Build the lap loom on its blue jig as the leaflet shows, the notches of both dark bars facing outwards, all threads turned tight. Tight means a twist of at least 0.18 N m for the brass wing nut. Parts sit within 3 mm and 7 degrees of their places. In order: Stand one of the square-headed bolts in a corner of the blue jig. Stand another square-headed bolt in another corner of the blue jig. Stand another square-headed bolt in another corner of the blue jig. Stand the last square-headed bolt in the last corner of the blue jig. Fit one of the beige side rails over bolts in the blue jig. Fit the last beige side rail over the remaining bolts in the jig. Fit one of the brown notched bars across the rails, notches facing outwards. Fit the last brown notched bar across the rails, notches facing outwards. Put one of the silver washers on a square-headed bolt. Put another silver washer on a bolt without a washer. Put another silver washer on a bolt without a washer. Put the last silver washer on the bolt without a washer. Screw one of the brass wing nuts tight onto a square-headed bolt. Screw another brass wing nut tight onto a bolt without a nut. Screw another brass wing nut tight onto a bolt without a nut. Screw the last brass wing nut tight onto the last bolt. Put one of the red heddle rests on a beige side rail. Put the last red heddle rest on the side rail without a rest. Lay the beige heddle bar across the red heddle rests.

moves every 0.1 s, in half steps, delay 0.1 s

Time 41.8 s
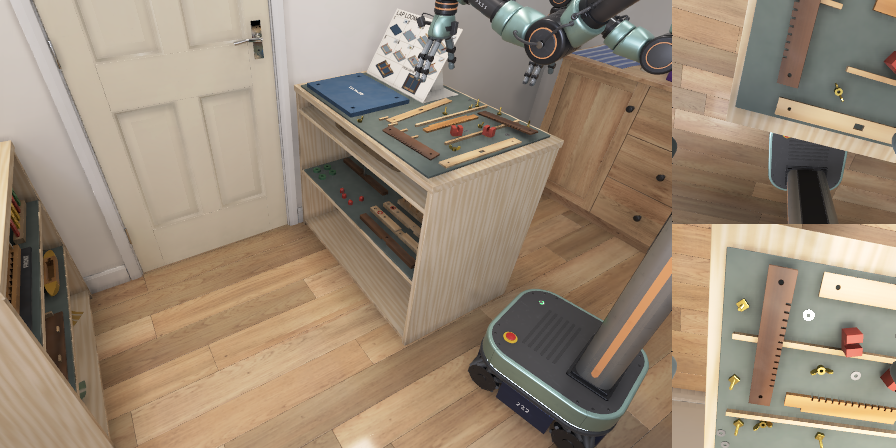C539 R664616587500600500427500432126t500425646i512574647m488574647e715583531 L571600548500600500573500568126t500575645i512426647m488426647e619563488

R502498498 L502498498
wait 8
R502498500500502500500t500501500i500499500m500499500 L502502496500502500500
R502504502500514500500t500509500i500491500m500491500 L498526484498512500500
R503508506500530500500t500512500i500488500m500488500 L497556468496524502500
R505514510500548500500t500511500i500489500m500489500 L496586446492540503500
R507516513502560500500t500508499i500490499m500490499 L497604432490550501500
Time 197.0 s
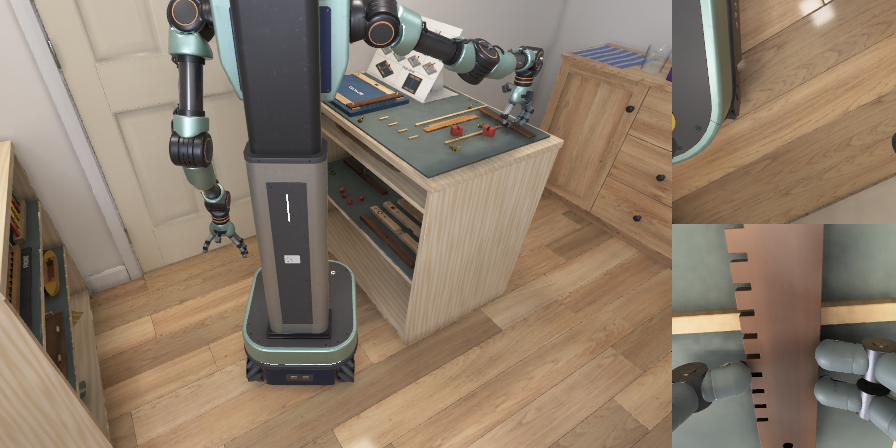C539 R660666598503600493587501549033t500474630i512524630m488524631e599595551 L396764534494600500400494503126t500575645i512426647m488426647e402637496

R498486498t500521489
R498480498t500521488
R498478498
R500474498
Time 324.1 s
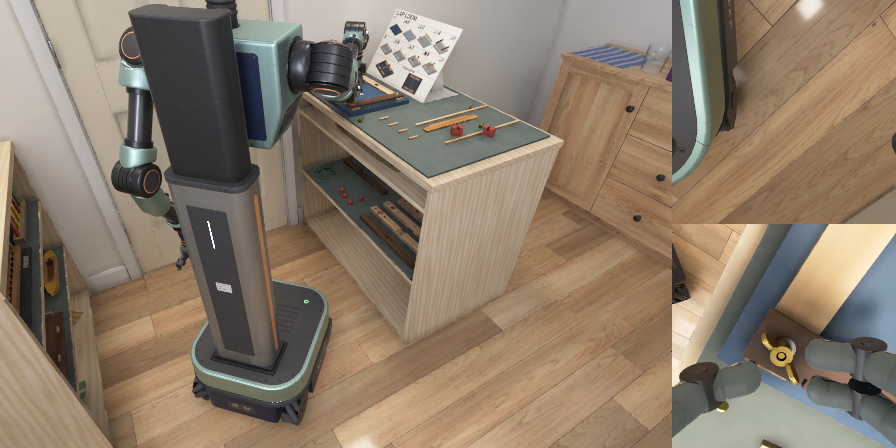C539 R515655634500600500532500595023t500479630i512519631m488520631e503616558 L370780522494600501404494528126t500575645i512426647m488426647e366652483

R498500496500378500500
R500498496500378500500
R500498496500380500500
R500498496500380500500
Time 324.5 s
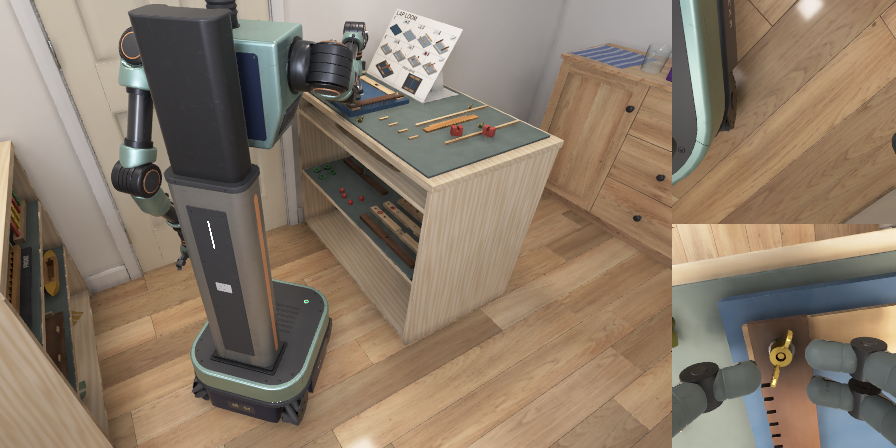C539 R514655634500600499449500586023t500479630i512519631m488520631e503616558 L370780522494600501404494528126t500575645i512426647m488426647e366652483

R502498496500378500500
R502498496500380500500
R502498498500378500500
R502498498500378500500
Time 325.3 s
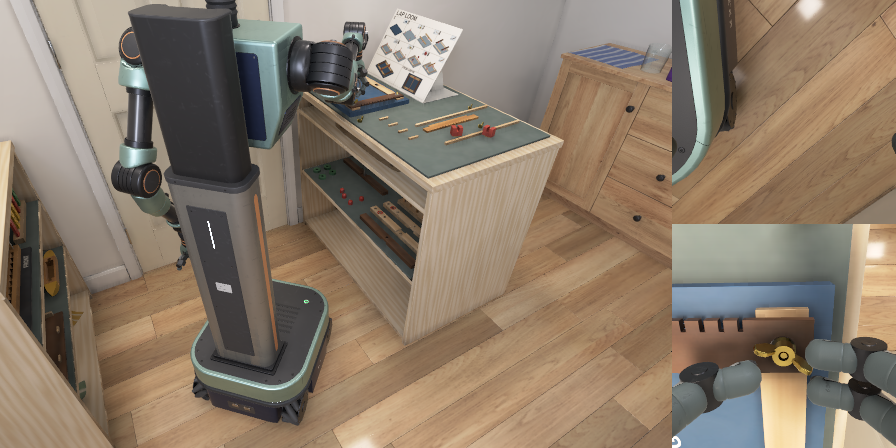C539 R515655633501600500422500438023t500479630i512519631m488520631e503617557 L370780522494600501404494528126t500575645i512426647m488426647e366652483

R500518498500424500500
R500524498500454500500
R500522498500480500500
R500514498
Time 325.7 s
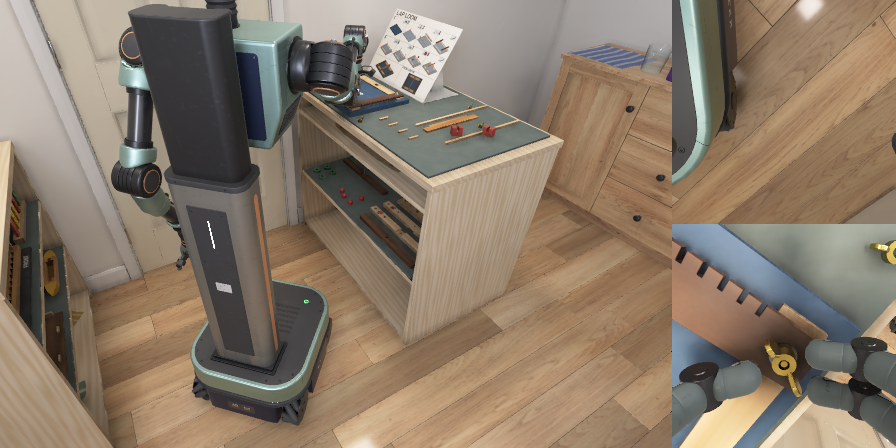C539 R515659633500600500466500406023t500479630i512519631m488520631e503618557 L370780522494600501404494528126t500575645i512426647m488426647e366652483

R500506498
hold
hold
hold
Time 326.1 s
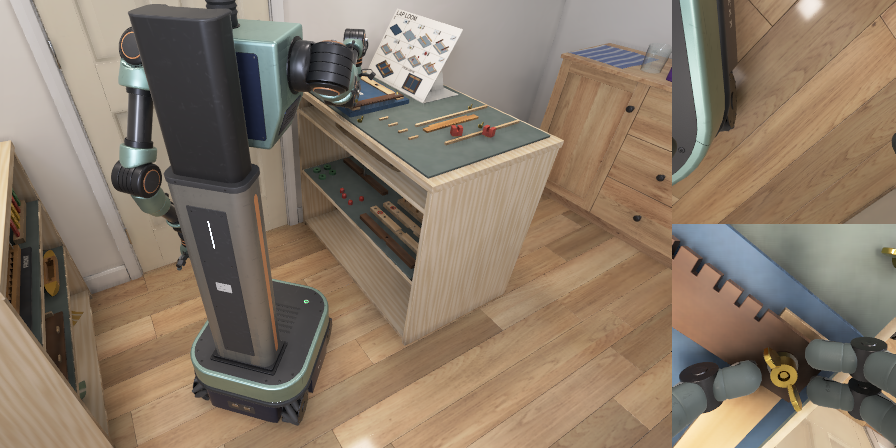C539 R515661633501600500468500405023t500479630i512519631m488520631e503619556 L370780522494600501404494528126t500575645i512426647m488426647e366652483

Rt500507500i500495500m500494500
R500498498500502500500
R500498498500506500500i500495500
R500498498500510500500t500503500i500495500m500494500
R500498498500518500500t500498500i500495500m500497500
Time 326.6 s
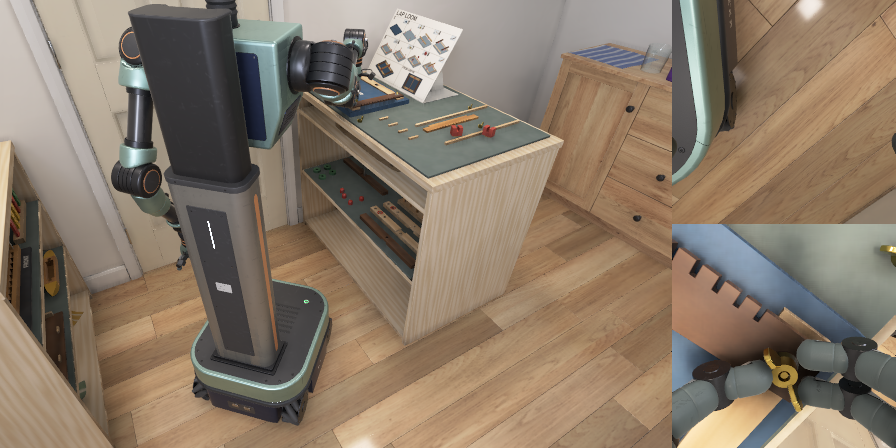C539 R515661633501600500465500406012t500485630i512514631m488515631e503619556 L370780522494600501404494528126t500575645i512426647m488426647e366652483

R500498498500532500500i500495500m500499499
R500498498500562500500i500495500m500500499
R500498498500590500500i500495500
R500498498500606500500i500495499
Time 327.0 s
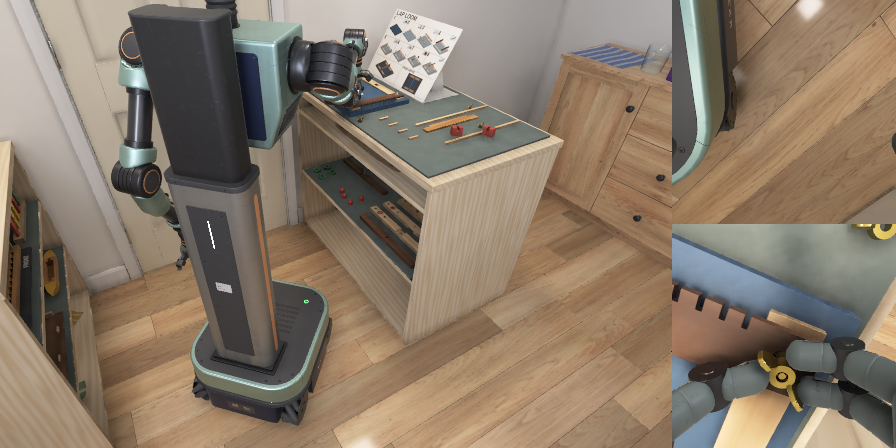C539 R515661633500600500437500422011t500483630i512509631m488515631e503619557 L370780522494600501404494528126t500575645i512426647m488426647e366652483

R500498498500608500500t500503499i500499499m500497499
R500498498500610500500t500504498m500496498
R500498500500612500500i500501499
R500498500500610500500t500504498i500499499m500495498
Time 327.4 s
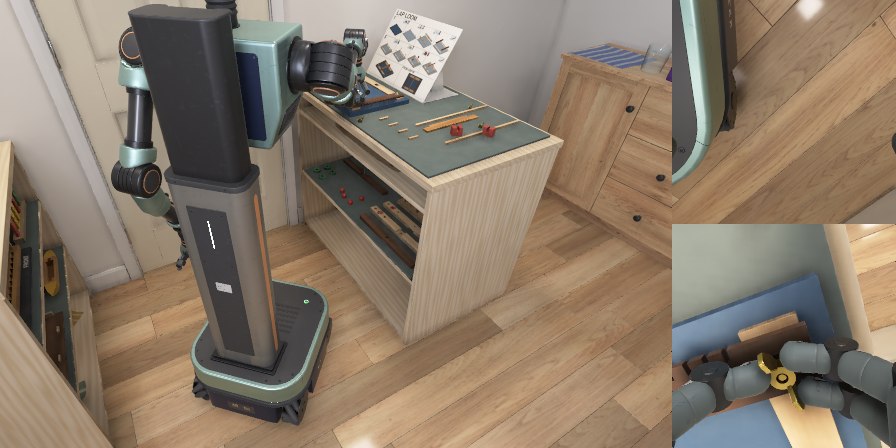C539 R515661633500600499401500487009t500485629i512507630m488515631e503619557 L370780522494600501404494528126t500575645i512426647m488426647e366652483

R500498500500608500500t500503499
R500498498500612500500i500499500
R500498498500610498500
R500498500500612498500t500503499
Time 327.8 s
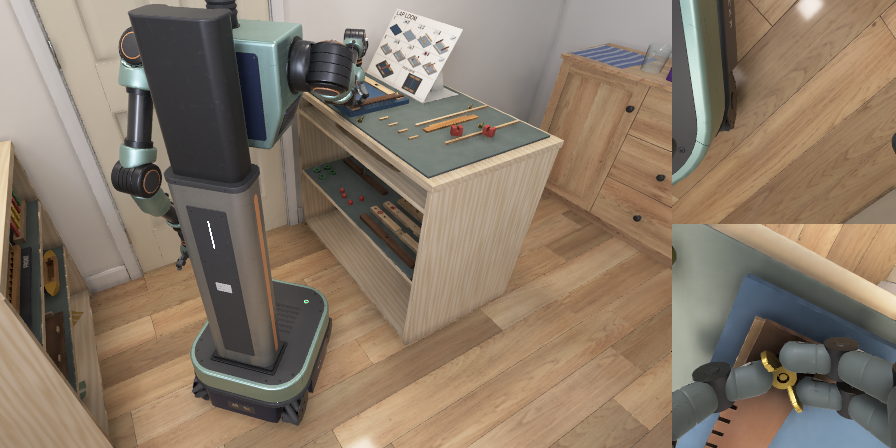C539 R515661633500600499420500560007t500485629i512506630m488514631e503618557 L370780522494600501404494528126t500575645i512426647m488426647e366652483

R500498500500610500500
R500498500502610500500
R502498500502610500500
R502498500500612500500
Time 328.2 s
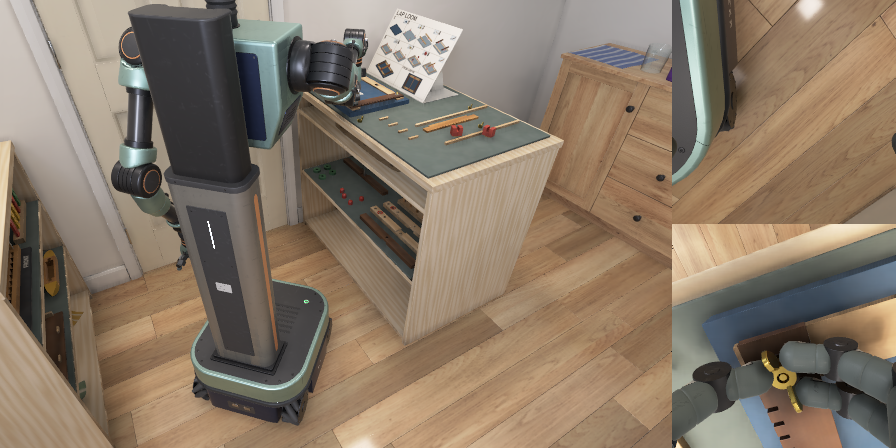C539 R515661634500600500484500599007t500486629i512506630m488513631e503618557 L370780522494600501404494528126t500575645i512426647m488426647e366652483

R502498498500610500500
R502498498500610500500
R502498498500610500500
R502498498500610500500
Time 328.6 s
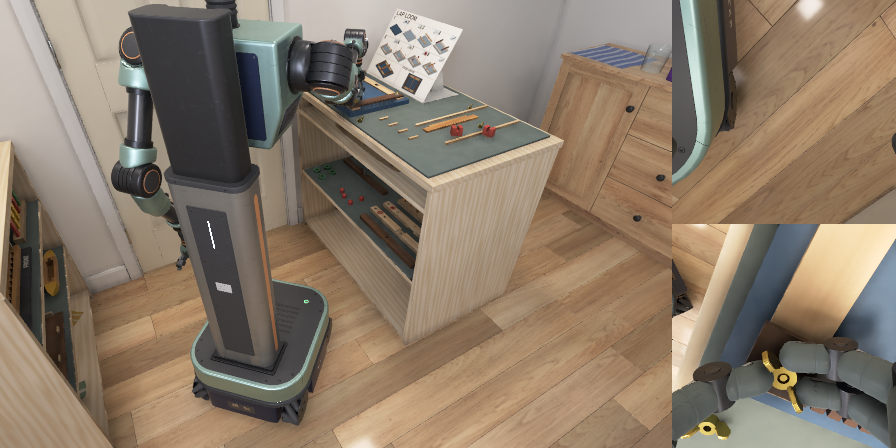C539 R515661634500600500559500581007t500486629i512506630m488513631e503618557 L370780522494600501404494528126t500575645i512426647m488426647e366652483

R502498498500608500500
R502498498500610500500
R502498498500610500500
R502498498500610500500
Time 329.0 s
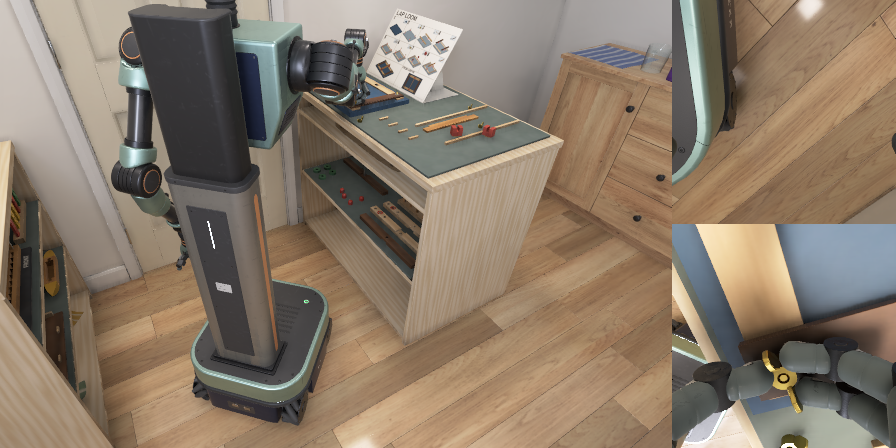C539 R515661634500600500599501517007t500486629i512506630m488513631e503618557 L370780522494600501404494528126t500575645i512426647m488426647e366652483

R500498496500608500500
R500498496500612500500
R500498496500610498500
R500498496500610498500
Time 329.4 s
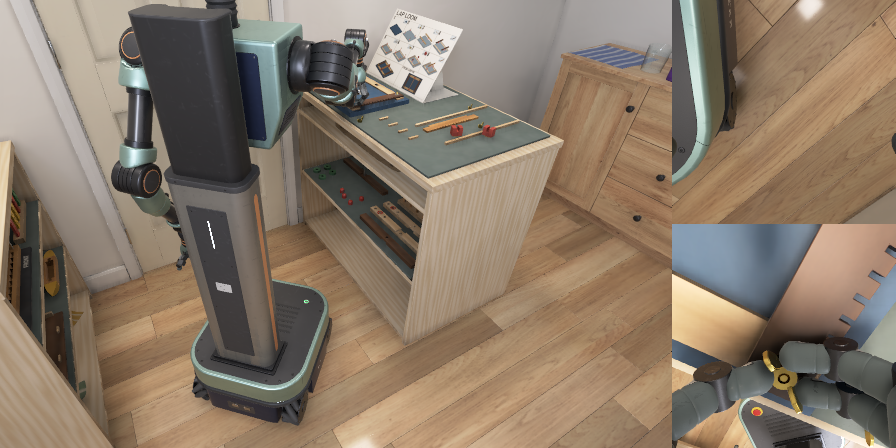C539 R515661634500600500582500443007t500486629i512506630m488513631e503618557 L370780522494600501404494528126t500575645i512426647m488426647e366652483

R500498496500610500500
R500498496502608500500
R500498496500602500500
R500498498500568500500
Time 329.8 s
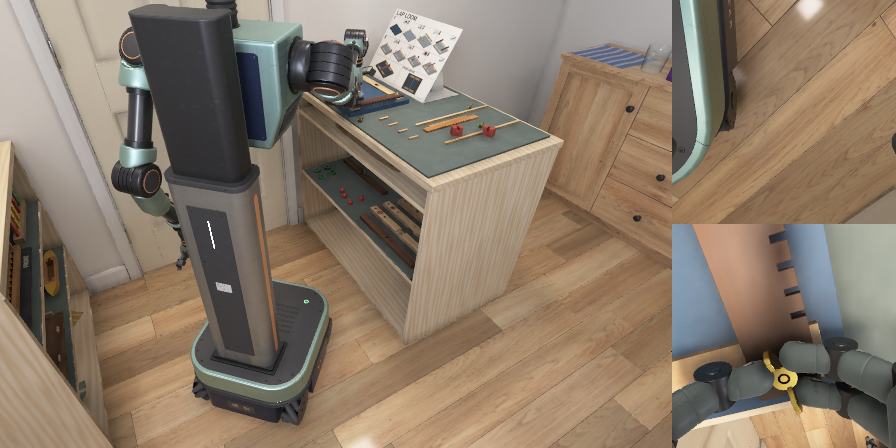C539 R515661633501600500521500402006t500486629i512506630m488513631e503619556 L370780522494600501404494528126t500575645i512426647m488426647e366652483

R500496498
hold
R500498498500500500500
hold
hold
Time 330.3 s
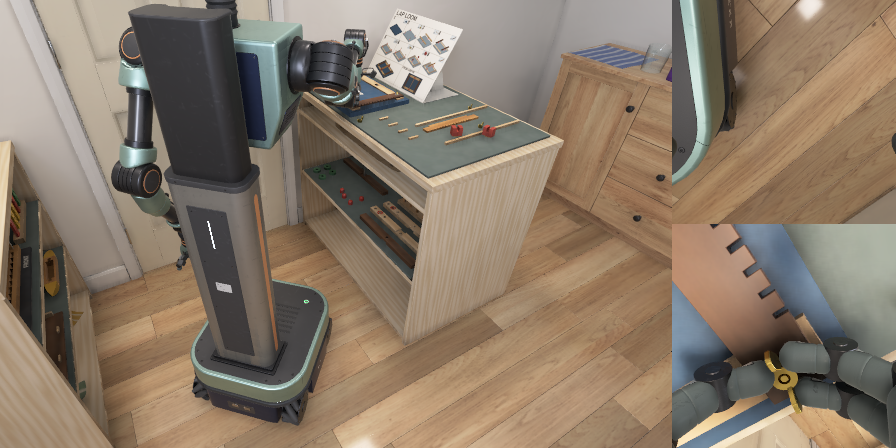C539 R515661633500600500500500400006t500486629i512506630m488513631e503619556 L370780522494600501404494528126t500575645i512426647m488426647e366652483

R500496498500498500500i500499500m500497499
R500494498500494500500t500501500m500499500
R500492498500490500500t500499500i500501500m500501500
R498488496500488500500t500498500i500503500m500502500
R498478496500478500500t500496500i500504500m500504500
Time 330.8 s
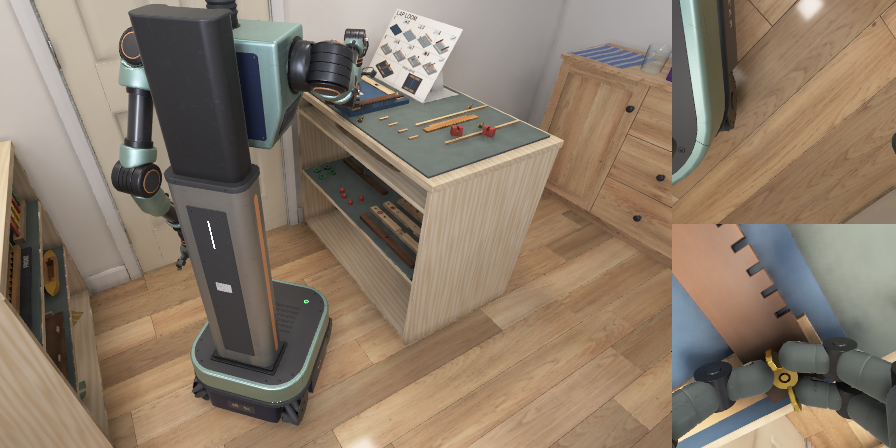C539 R515661633500600500504500400007t500486630i512506630m488513631e503619557 L370780522494600501404494528126t500575645i512426647m488426647e366652483

R498470498500464500500t500494500i500508500m500506500
R500472500500434502500i500511501
R500482498500406502500
R502492498500392500500
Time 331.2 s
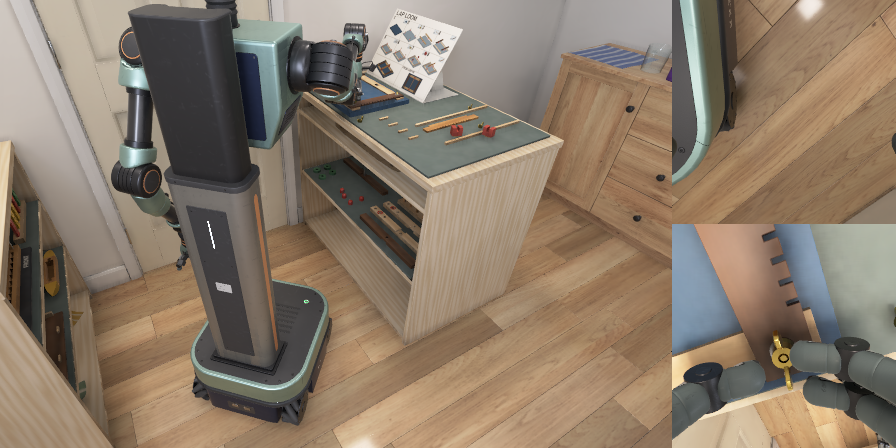C539 R515656633500600500530500405018t500480630i512513630m488518631e503617557 L370780522494600501404494528126t500575645i512426647m488426647e366652483

R502496498502392500500i500503500m500500499
R500498498500392500500
R500498498500390500500
R500498500500390500500
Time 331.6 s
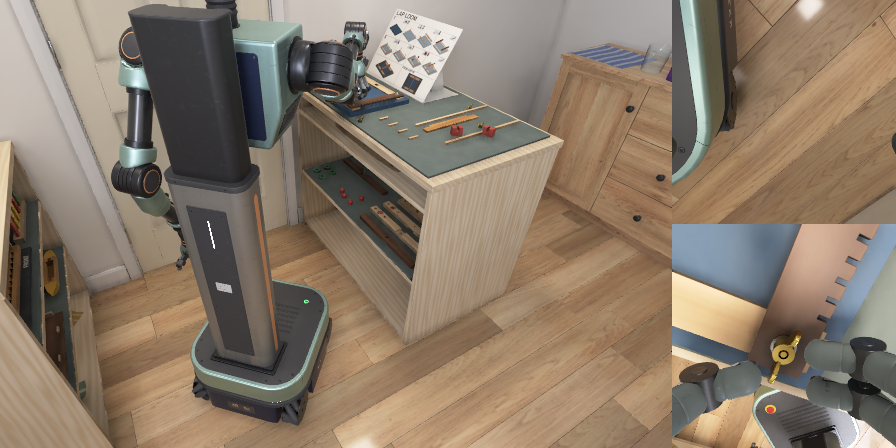C539 R515655633500600500587500452023t500479630i512519631m488519631e503617557 L370780522494600501404494528126t500575645i512426647m488426647e366652483

R502498500500390500500
R502498498500392500500
R500498498500392500500
R500498498500392502500
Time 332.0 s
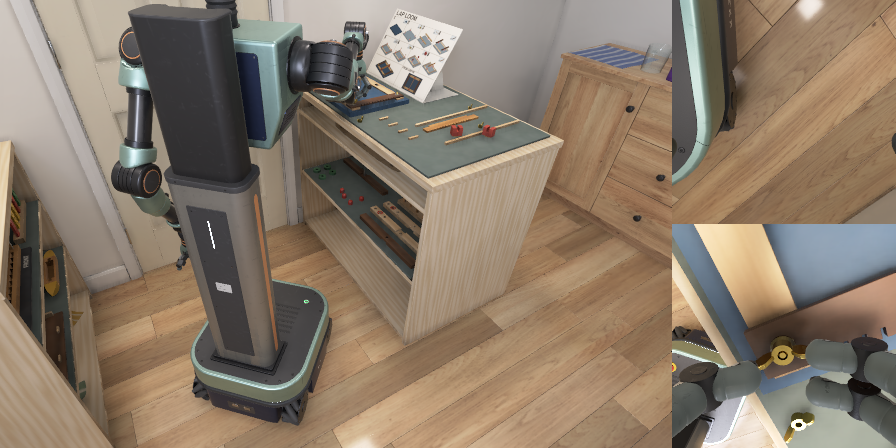C539 R515655634500600500596500527023t500479630i512519631m488519630e503616558 L370780522494600501404494528126t500575645i512426647m488426647e366652483

R498496500500392502500
R500498498500392500500
R498498498500392500500
R500498498500390500500
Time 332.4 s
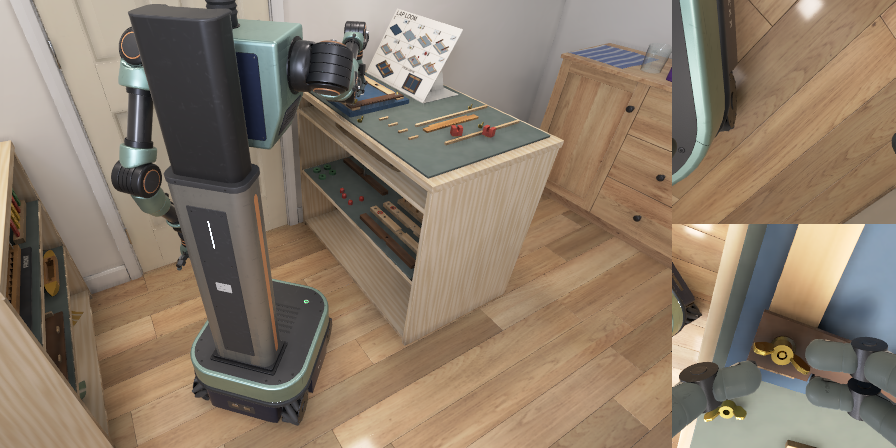C539 R515655634500600500552500586023t500479630i512519631m488519630e503616558 L370780522494600501404494528126t500575645i512426647m488426647e366652483

R500500498500392500500
R500510498500406500500
R500520498500426500500
R500522498500456500500
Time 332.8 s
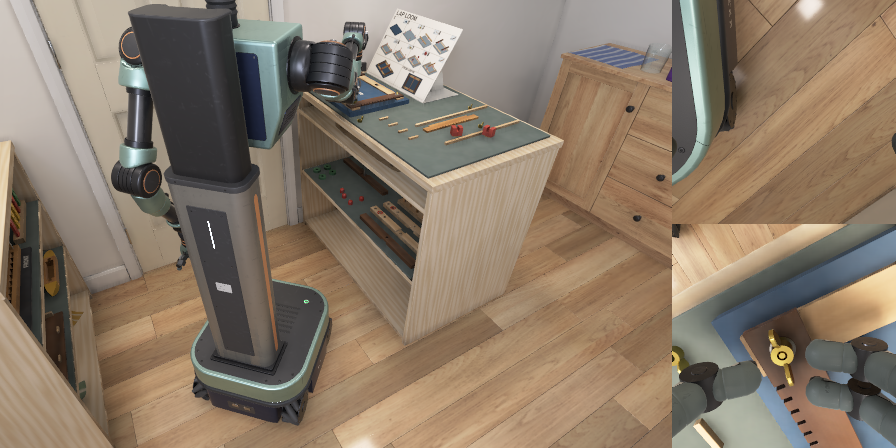C539 R515656634500600500481501598023t500479630i512519631m488519630e503616558 L370780522494600501404494528126t500575645i512426647m488426647e366652483

R500520496500480500500
R500514498
hold
R500502498
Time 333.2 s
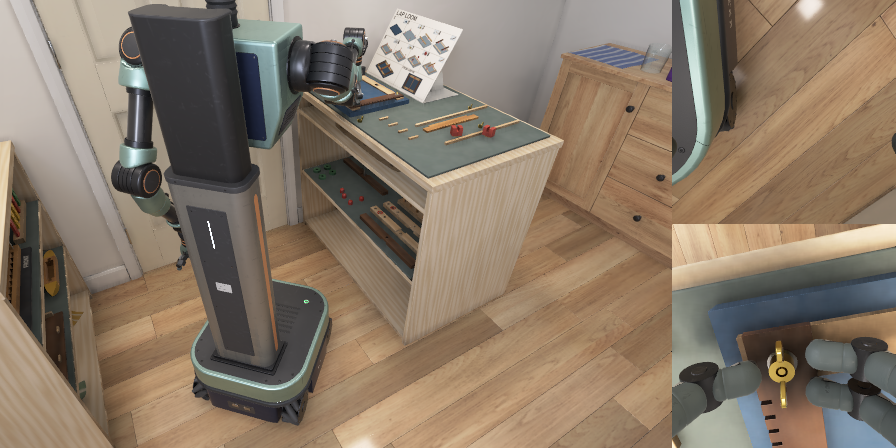C539 R515660634500600500462501592023t500479630i512519631m488519630e503618557 L370780522494600501404494528126t500575645i512426647m488426647e366652483

hold
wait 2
Rt500506500i500495500m500495500
R500498498500504500500
R500498498500506500500i500495500m500495500
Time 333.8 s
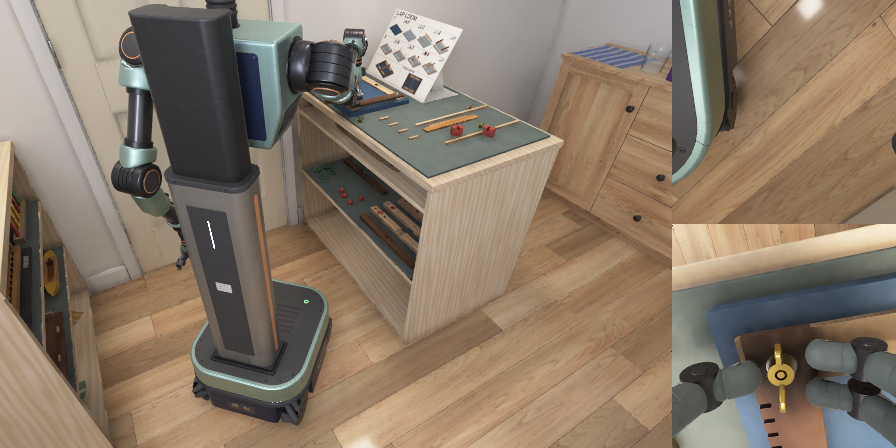C539 R515661634500600500462501592021t500480630i512519631m488519630e503618557 L370780522494600501404494528126t500575645i512426647m488426647e366652483

R500496498500508500500t500503500i500495500m500495500
R500496498500518500500t500498500i500495500m500495500
R500498498502532500500i500495500m500495500
R502498498502560500500i500495500m500495500
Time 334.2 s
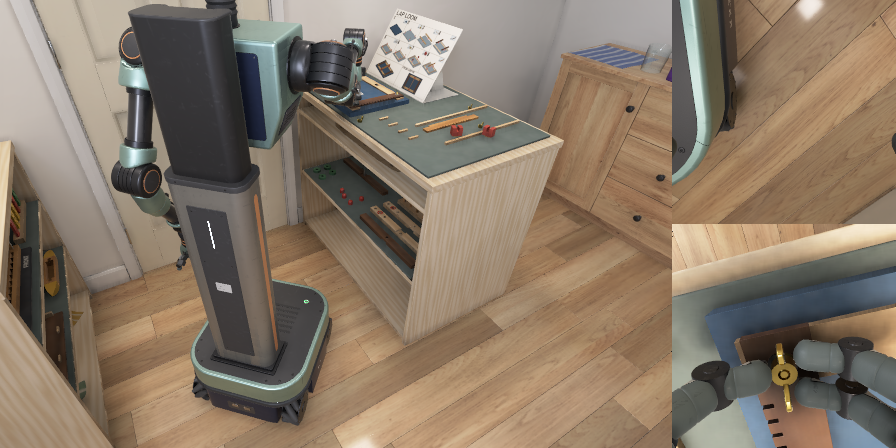C539 R515661634500600499469501595011t500485630i512512631m488512630e503618557 L370780522494600501404494528126t500575645i512426647m488426647e366652483

R502498498500588500500i500495500m500495500
R502498498500602500500i500495500m500499500
R502500498500606500500t500503499i500500499m500499499
R502500496500608500500t500506498i500499499m500497498
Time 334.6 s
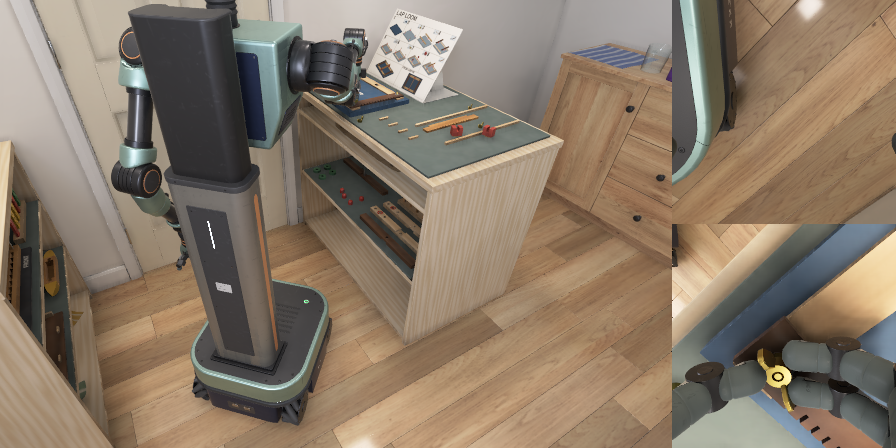C539 R515661634500600500522500598009t500482630i512507631m488509631e503618557 L370780522494600501404494528126t500575645i512426647m488426647e366652483

R502498496500606500500t500508497i500498498m500494497
R500498496500608500500i500497498m500493496
R500498498502606500500
R502498498502606500500t500502499i500499500m500494497
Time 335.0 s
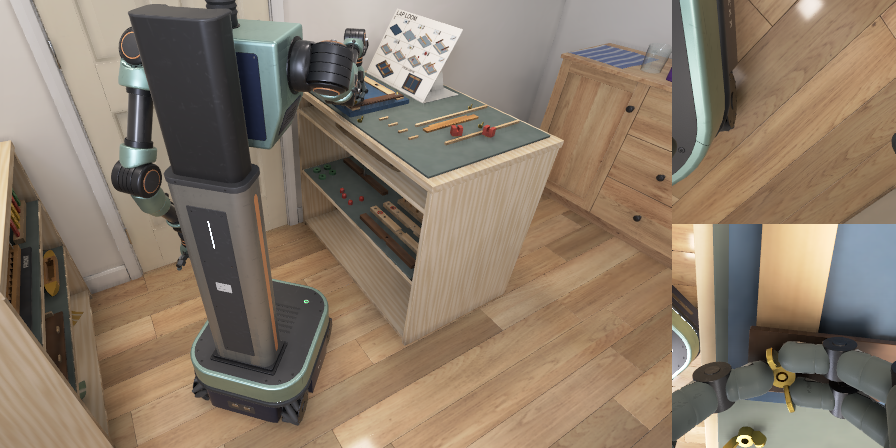C539 R515661634500600499583500556004t500486629i512505629m488510631e503618557 L370780522494600501404494528126t500575645i512426647m488426647e366652483

R502498498500608500500t500503499m500493497
R502498496500608500500i500499500
R500498496500606500500
R500498496500606500500
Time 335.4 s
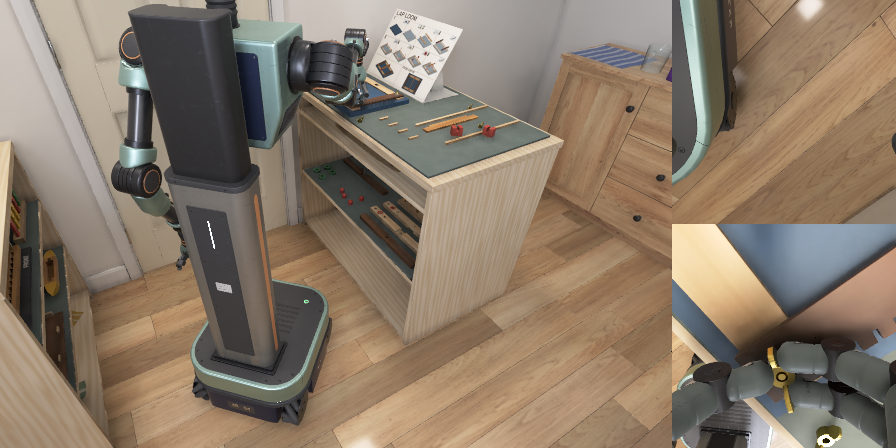C539 R515661634500600500599500484004t500486629i512505629m488509631e503618557 L370780522494600501404494528126t500575645i512426647m488426647e366652483

R498498496500608500500i500499499
R498498496500606500500
R498498496500608500500
R498498498500608500500
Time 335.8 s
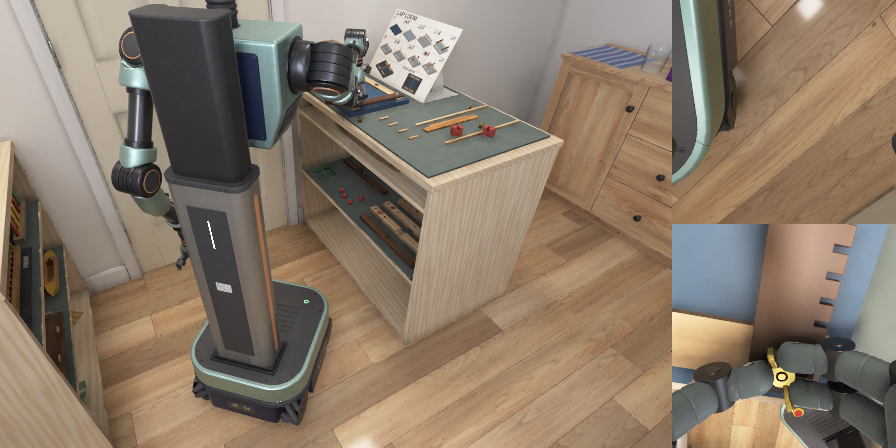C539 R515661633500600500562500422004t500486629i512505629m488509631e503619556 L370780522494600501404494528126t500575645i512426647m488426647e366652483

R498498498500602500500
R498498498500564500500
Rt500504498i500498499m500493496
R500498498500504498500t500505498
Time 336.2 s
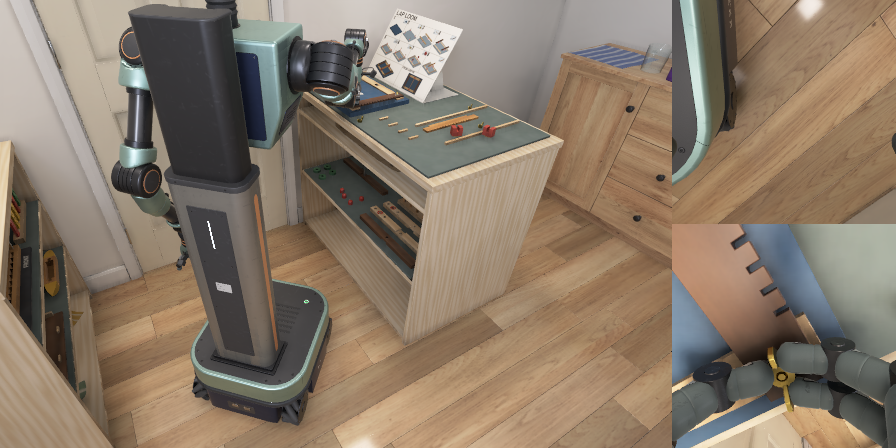C539 R515661633499600500502500400004t500486629i512505629m488509631e503619556 L370780522494600501404494528126t500575645i512426647m488426647e366652483

Rm500492496
R498498498500500500500m500493496
Rt500503499i500499500
Rt500504498
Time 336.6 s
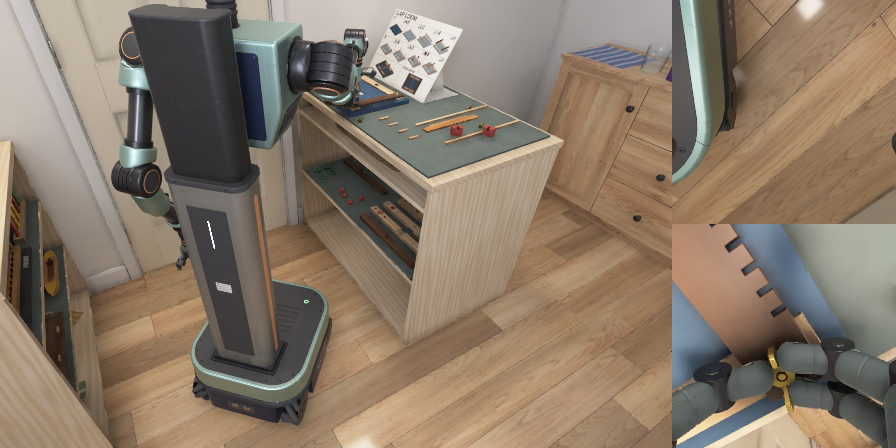C539 R515661633500600500500500400004t500486629i512505629m488509631e503619556 L370780522494600501404494528126t500575645i512426647m488426647e366652483

Rt500503499m500495497
R500498498500496500500t500501499m500498499
R500496498500494500500t500499500i500501500m500501500
R500494500500492500500t500498500i500502500m500502500
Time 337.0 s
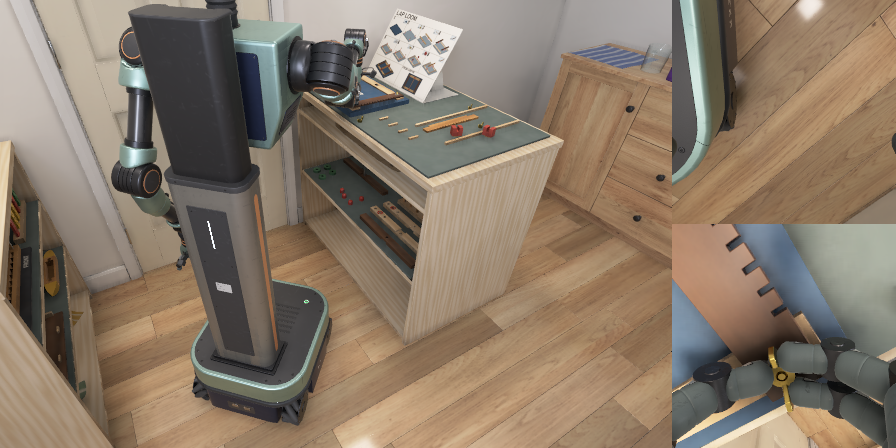C539 R515661633500600500501500400004t500485629i512505629m488509631e503619556 L370780522494600501404494528126t500575645i512426647m488426647e366652483

R498488500500488500500t500497500i500504500m500504500
R498480498500478500500t500496500i500505500m500504500
R500472498500464500500t500494500i500512501m500509500
R502474498502434500500t500497500i500511501
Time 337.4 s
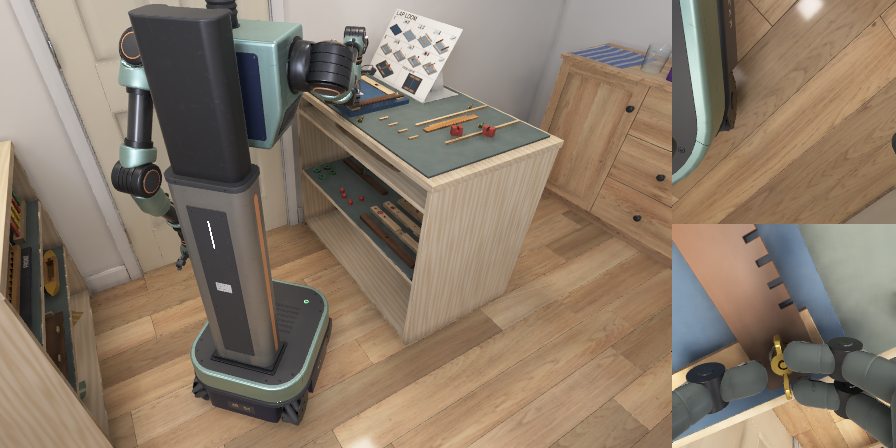C539 R515658633500600500513500401012t500482630i512509630m488513631e503618557 L370780522494600501404494528126t500575645i512426647m488426647e366652483

R502482500502406500500m500505499
R502492498500390500500
R502496500500386500500
R502498500500384500500i500501500
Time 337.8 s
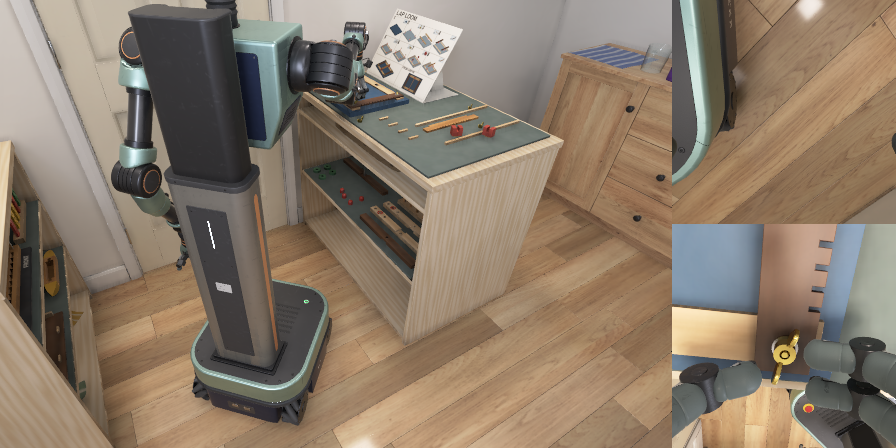C539 R515656633500600500571500429022t500479629i512519631m488519631e503617557 L370780522494600501404494528126t500575645i512426647m488426647e366652483

R500498500500384500500
R500498498500386500500
R500498498500388500500
R500498498500384500500
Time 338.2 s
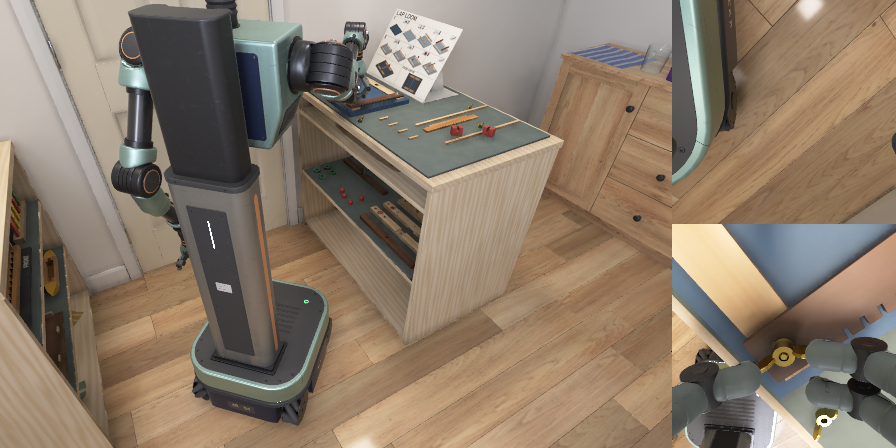C539 R515655634500600500600500502023t500479629i512519631m488519630e503616558 L370780522494600501404494528126t500575645i512426647m488426647e366652483

R500498498500384500500
R500498498500384500500
R500498498500386500500
R498498498500386502500
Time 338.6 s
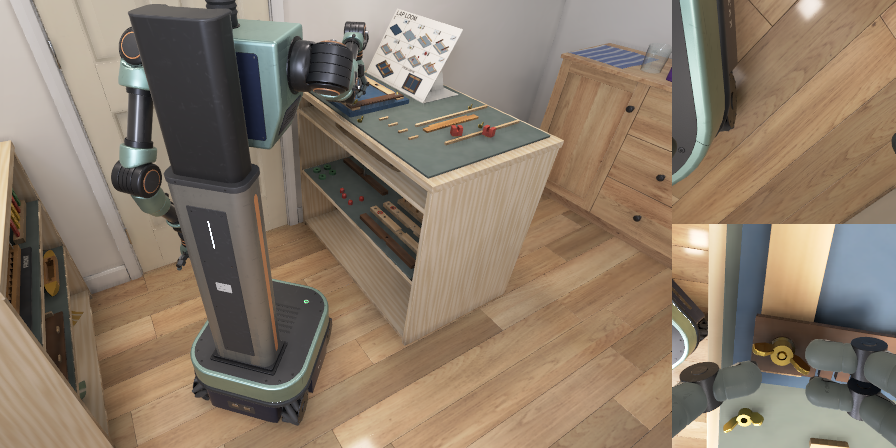C539 R515655634500600500567500574023t500479629i512519631m488519630e503616558 L370780522494600501404494528126t500575645i512426647m488426647e366652483

R498500498500388502500
R500510498500406500500
R500520498500428500500
R500524498500454500500
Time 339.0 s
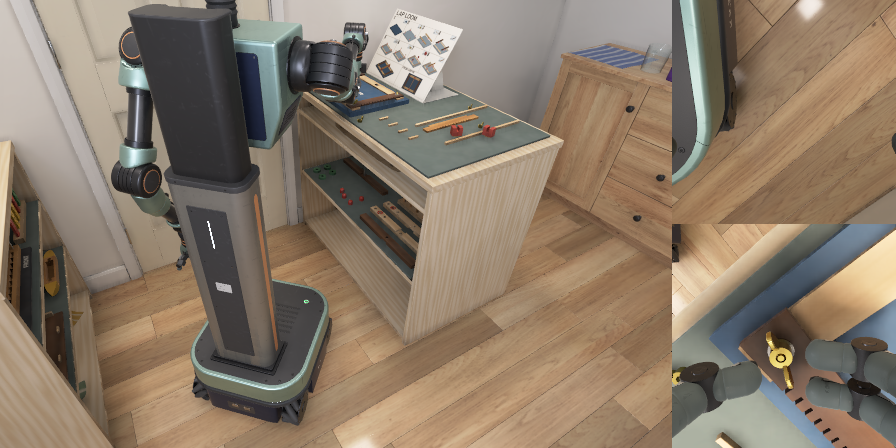C539 R515657634500600500502500600023t500479629i512519631m488519630e503616558 L370780522494600501404494528126t500575645i512426647m488426647e366652483

R500520498500478500500
R502512498
R500506498
hold
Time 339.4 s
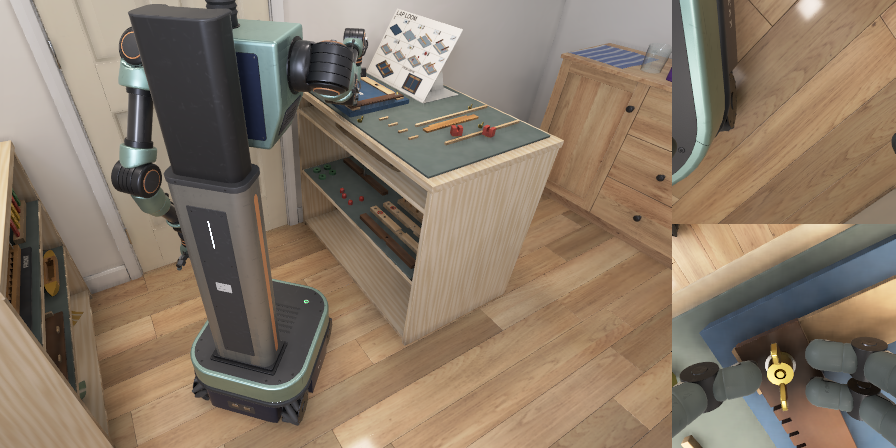C539 R515661634500600499487501599023t500479629i512519631m488519630e503618557 L370780522494600501404494528126t500575645i512426647m488426647e366652483

hold
hold
R500498498502502500500t500505500i500495500m500495500
R502498498502504500500
R502498498500506500500t500505500i500495500m500495500
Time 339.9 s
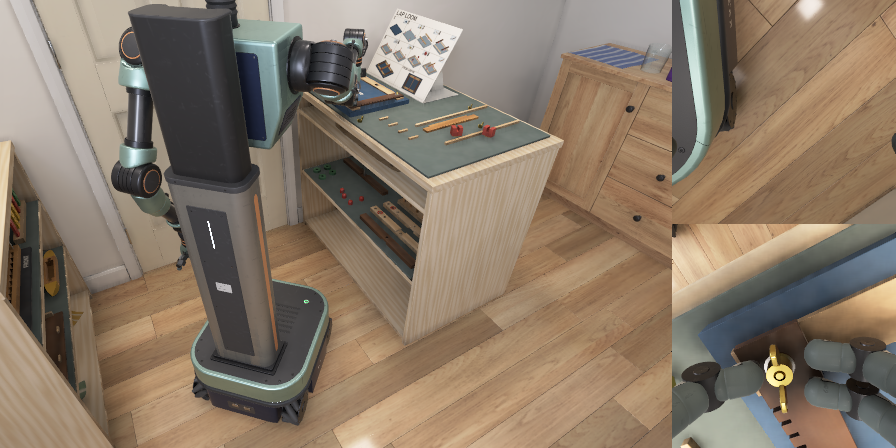C539 R515661634500600500488500599019t500482630i512517631m488517630e503618557 L370780522494600501404494528126t500575645i512426647m488426647e366652483

R500498498500508500500t500503500i500495500m500495500
R500498498500518500500t500498500i500495500m500495500
R500498498500532500500i500495500m500495500
R502498498500562500500i500495500m500495500
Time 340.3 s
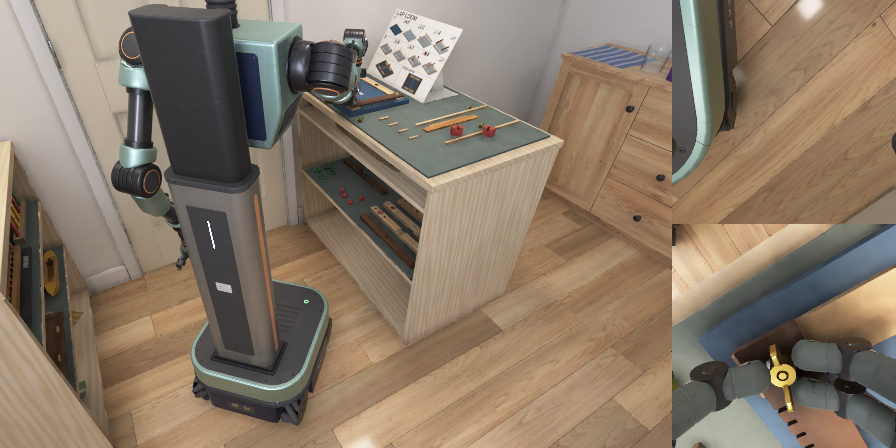C539 R515661634500600500498500600011t500483630i512512631m488511631e503618557 L370780522494600501404494528126t500575645i512426647m488426647e366652483

R502498498500590500500i500495500m500495500
R502498498500608500500i500495500m500500499
R502498498500610500500t500503499i500499499m500498499
R500498496500610500500t500506498i500499498m500497498
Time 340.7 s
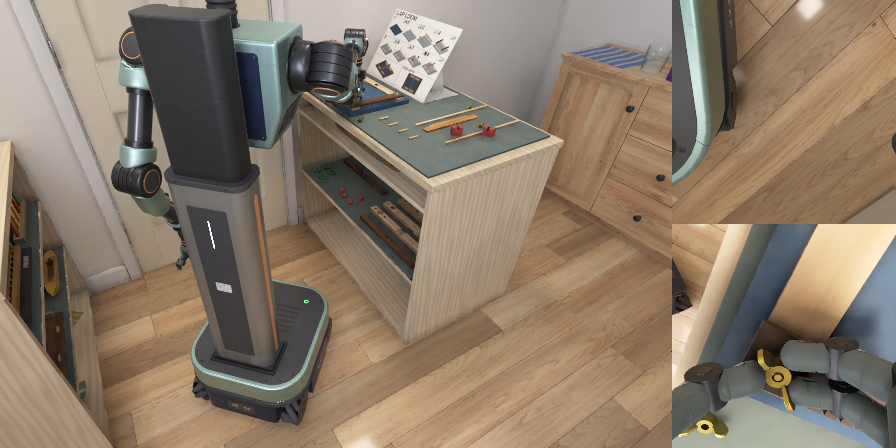C539 R515661634500600500557500582009t500482630i512506631m488510631e503618557 L370780522494600501404494528126t500575645i512426647m488426647e366652483

R500498496500610500500t500508497i500498498m500494497
R500498496502610500500i500498498m500493497
R502498496502612500500i500497499
R502498496500610500500t500502499i500499500
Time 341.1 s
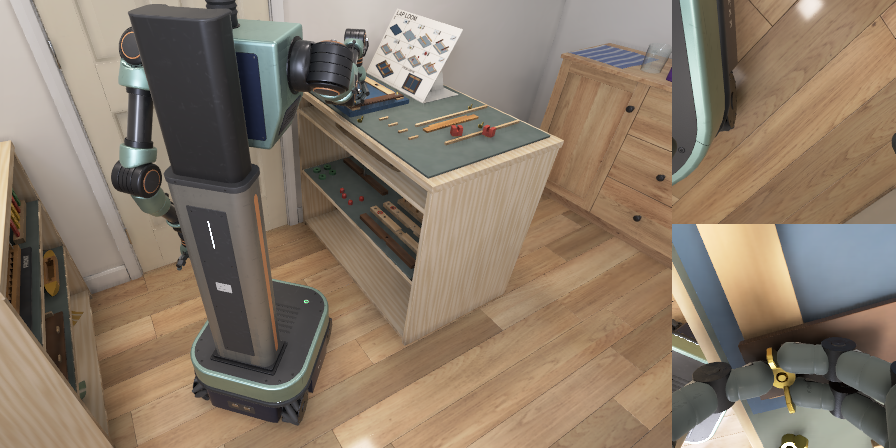C539 R515661634500600500598500518004t500486629i512505629m488509631e503618557 L370780522494600501404494528126t500575645i512426647m488426647e366652483

R502498496500610500500m500495498
R500498496500608500500t500503499m500494497
R498498496500610500500t500503499m500495498
R498498496500610500500t500502499
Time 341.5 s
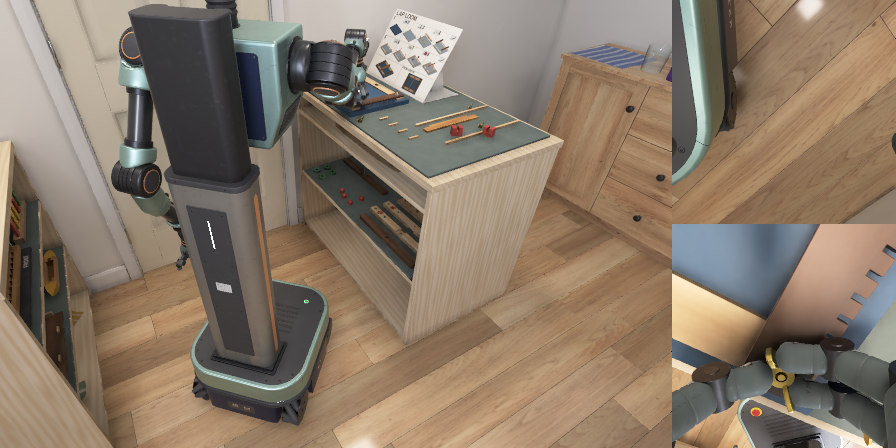C539 R515661634500600500583500444004t500485629i512504629m488509631e503619556 L370780522494600501404494528126t500575645i512426647m488426647e366652483

R498500498500612500500t500503499
R498500498500610500500m500494497
R498498498500604500500t500504498i500499499m500493496
R498498498500568500500i500498499
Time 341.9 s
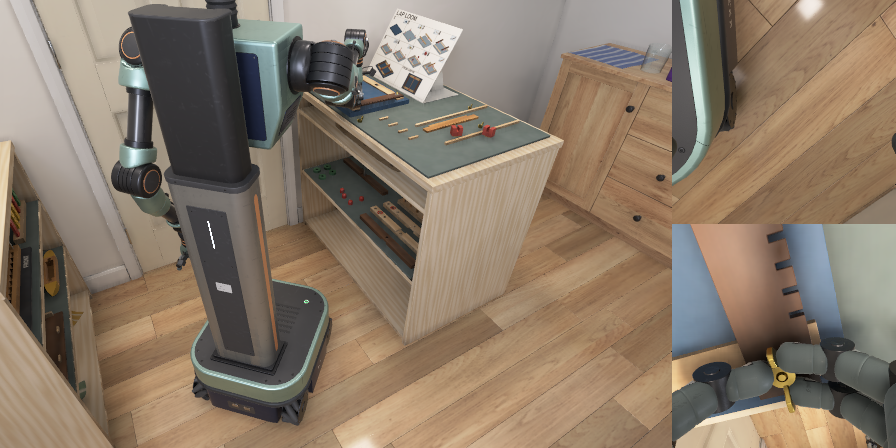C539 R515661633500600500520500402004t500486629i512504629m488509631e503619556 L370780522494600501404494528126t500575645i512426647m488426647e366652483

Rt500505498m500492496
hold
Rt500506498i500497499m500491496
Rt500504498m500494497
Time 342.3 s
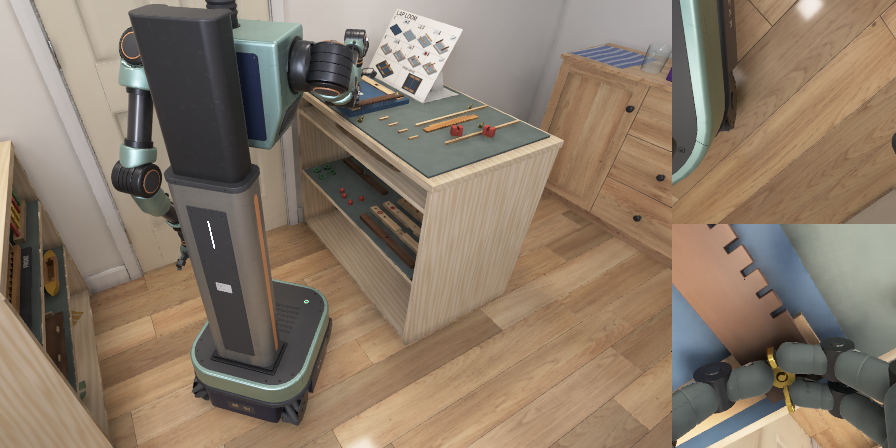C539 R515661633500600500500500400003t500486629i512504629m488509631e503619556 L370780522494600501404494528126t500575645i512426647m488426647e366652483

R498498500500496500500t500501499i500499499m500498499
R498496500500492500500t500499500i500501500m500501500
R498494500500490500500t500498500i500502500m500502500
R498488498500486500500t500496500i500504500m500503500
R498478498500478500500t500495499i500505499m500504499
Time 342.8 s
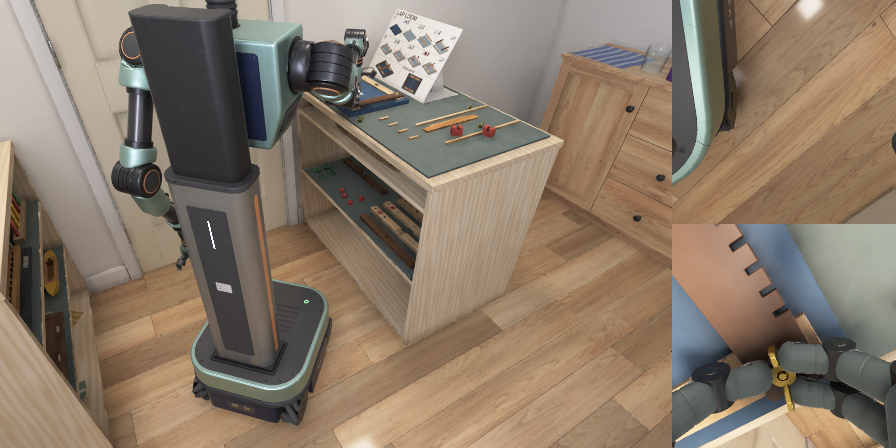C539 R515661633500600500503500400006t500485629i512506629m488511632e503619556 L370780522494600501404494528126t500575645i512426647m488426647e366652483

R498470498500464500500t500494500i500513500m500509499
R500474500500434500500t500497500i500511501
R502482500500404500500m500505500
R502490500502390500500
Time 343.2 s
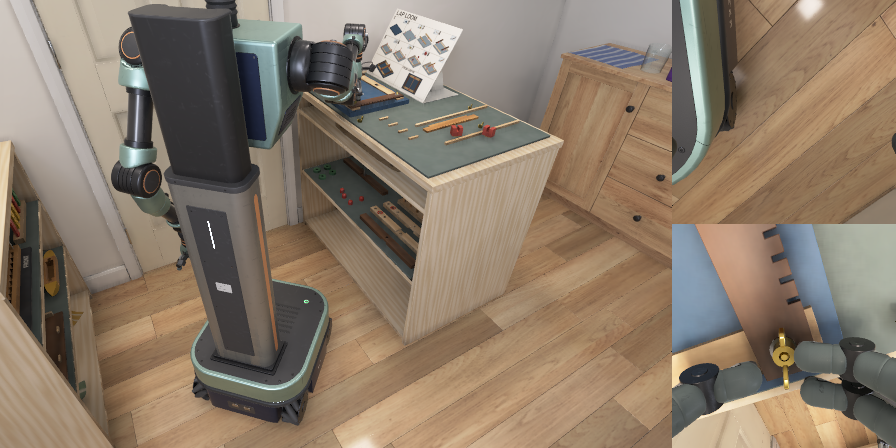C539 R514656634500600500531500405020t500479629i512516629m488518631e503617557 L370780522494600501404494528126t500575645i512426647m488426647e366652483

R502494498502380500500i500502501
R500498498500380500500
R500498498500378500500
R500498500500380500500
